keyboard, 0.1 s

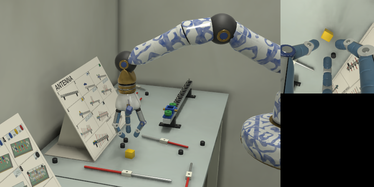R -28 616 1365, 5 100 -2, -90 5 42, 36, tips 0 -26 147, 22 13 146, -22 13 147. Base. Camera 713, 1 33 94, 100 -2 0

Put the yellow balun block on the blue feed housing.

> f12 w1 z6 thumb 0 -1 0 index 1 1 0 middle -1 1 0
